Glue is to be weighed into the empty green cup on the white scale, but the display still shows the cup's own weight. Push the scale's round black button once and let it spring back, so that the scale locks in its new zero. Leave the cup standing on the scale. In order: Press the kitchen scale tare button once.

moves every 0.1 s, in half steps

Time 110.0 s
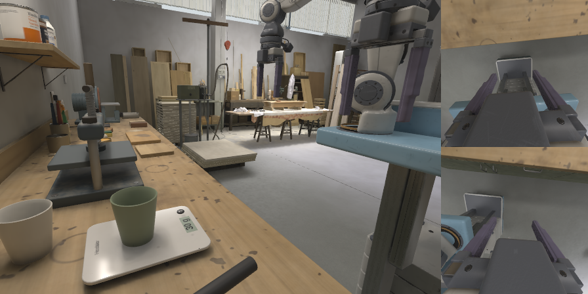C515 R538508444500600500456500590080e594420404 L559512339500600500456500590080e625421322

R500500500500500500460
R498502496500500500460
R494504489500500500460
R485510474499500502460
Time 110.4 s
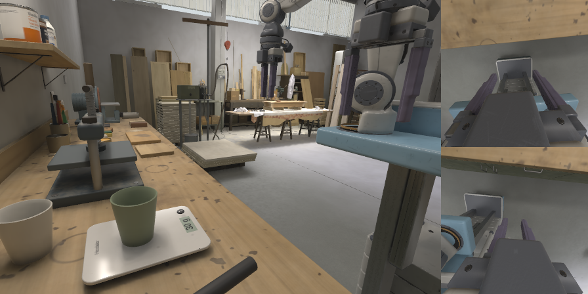C515 R537509443500600500456500590014e594420404 L559512339500600500456500590080e625421322

R474516457
R461524438499500504500
R451532421498500506500
R440538407496500507500
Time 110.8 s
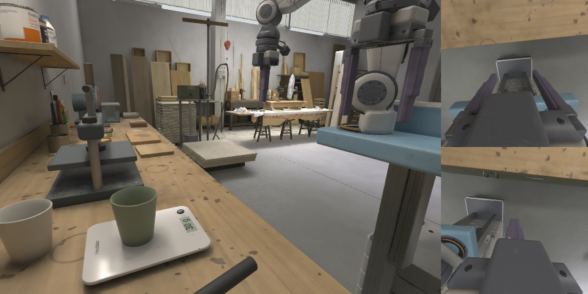C515 R531512434498600499456500590000e593420403 L559512339500600500456500590080e625421322

R431542399496500507500
R425546394496500507500
R422548391496500507500
R419550391495500509500
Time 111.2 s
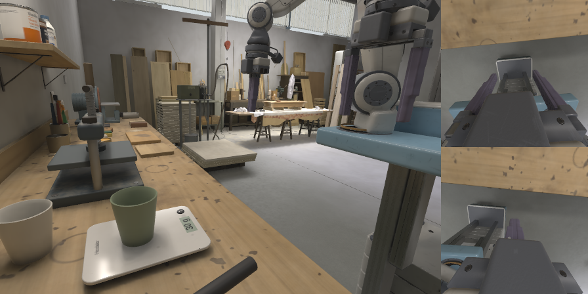C515 R520520417495600498456499590000e587421404 L559512339500600500456500590080e625421322

R417552391
R412554393495500509500
R410556396495500509500
R410560399495500509500
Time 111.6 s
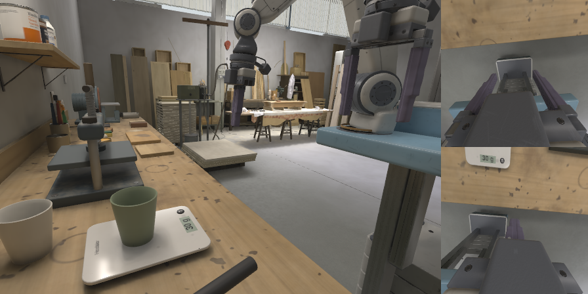C515 R507528401491599496456499590000e575423402 L559512339500600500456500590080e625421322

R410562402495500509500
R412566403495500509500
R414568407495500509500
R417572413
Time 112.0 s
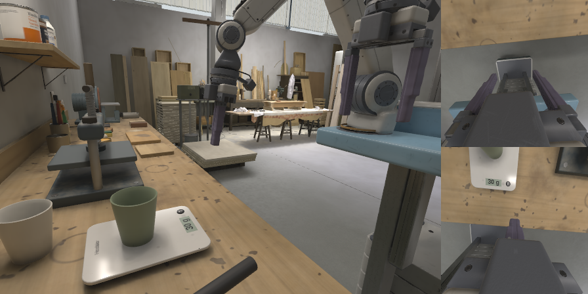C515 R493538386487599494456500590000e561429398 L559512339500600500456500590080e625421322

R420574421496500507500
R428576430496500507500
R437574441496500507500
R448570453
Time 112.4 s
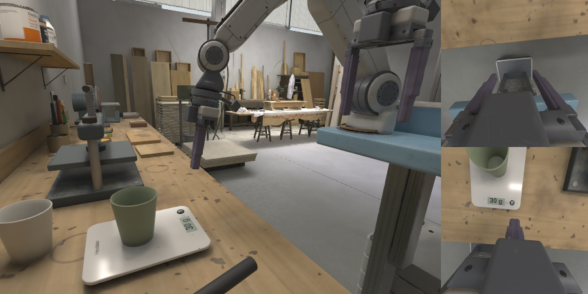C515 R482550375484598492456500590000e547437392 L559512339500600500456500590080e625421322

R459562465496500505500
R470550474
R480538483497500503500
R489524491
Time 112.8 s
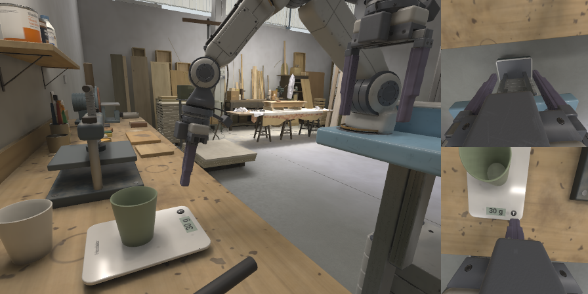C515 R477558371482598491456500590000e540444389 L559512339500600500456500590080e625421322

R495512496
hold
hold
R498502499
R496510499
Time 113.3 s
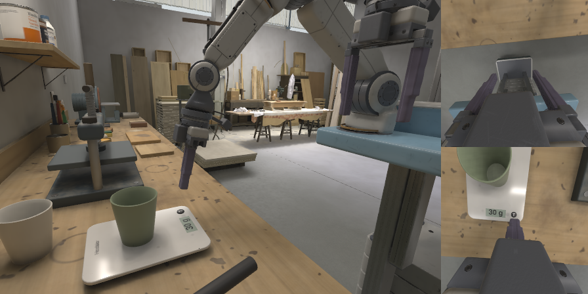C515 R477559370482598491456500590000e539445388 L559512339500600500456500590080e625421322

R493524496
R490542494
R488556490
R489560491
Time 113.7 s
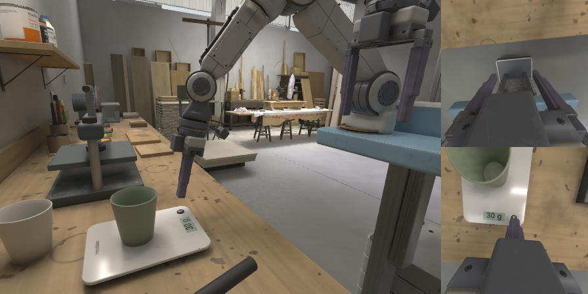C515 R475565369482598491456500590000e536449387 L559512339500600500456500590080e625421322

R491558492
R494548495
R497538497
R498530499
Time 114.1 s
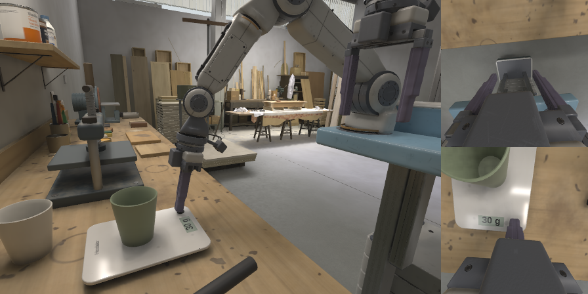C515 R474573369482598491456500590000e532454386 L559512339500600500456500590080e625421322

R500526500
hold
hold
hold
hold
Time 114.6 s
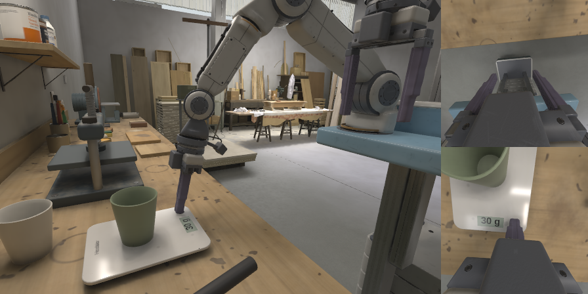C515 R474574369481598491456500590000e531455386 L559512339500600500456500590080e625421322

R502496501
R503472503500500500540
R510434506500500500540
R522396511500500500540
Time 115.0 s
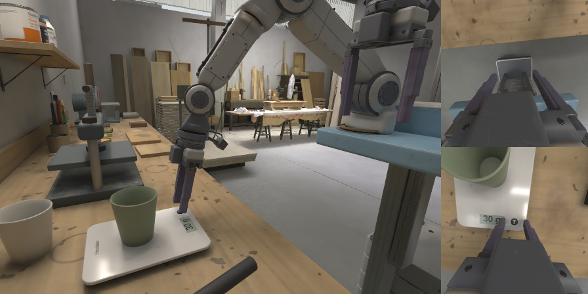C515 R475569369482598491456500590052e533453386 L559512339500600500456500590080e625422322

R538376520500500500540
R554374526
R569386533
R577400537
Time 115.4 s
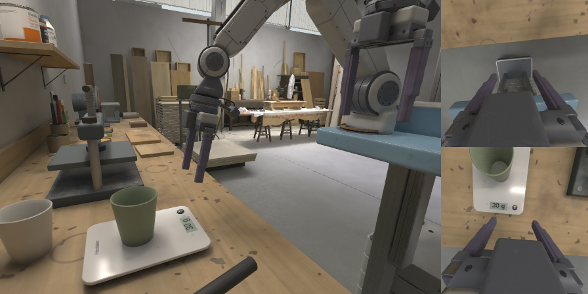C515 R483550373481598491456500590080e546439390 L559512339500600500456500590080e625421322

R569424536
R557446528
R535470517
R519486508
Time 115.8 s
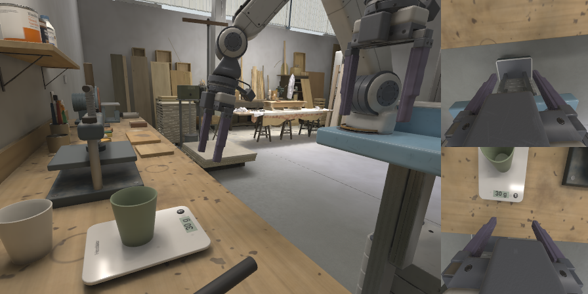C515 R492541377481598491456500590080e557431394 L559512339500600500456500590080e625421322

hold
hold
hold
hold
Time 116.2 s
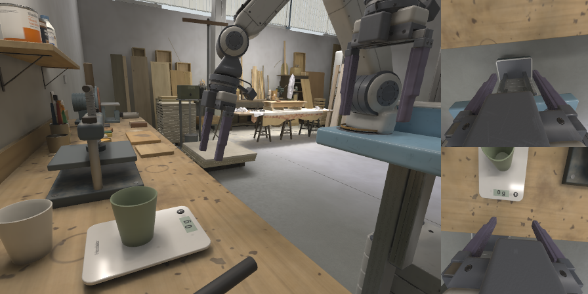C515 R492541378482598491456500590080e558430394 L559512339500600500456500590080e625421322

hold
hold
hold
hold
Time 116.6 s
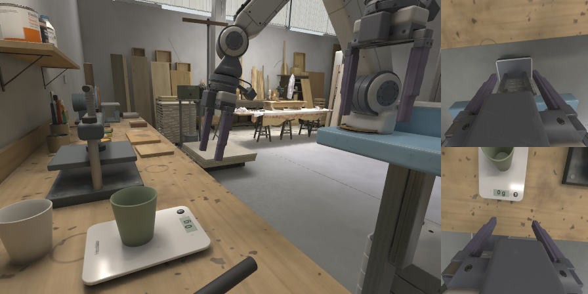C515 R492541378482598491456500590080e558430394 L559512339500600500456500590080e625421322

done
